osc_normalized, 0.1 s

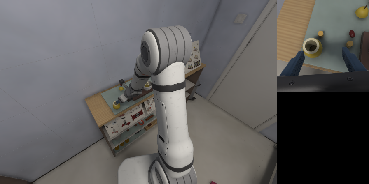R 549 174 912, 44 43 -79, 69 -72 0, 78. Camera 4 137 1502, 71 -11 -70, -16 -99 0

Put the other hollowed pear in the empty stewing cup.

[-0.034, 0.037, 0.000, 0.000, 0.000, 0.000, -0.41]
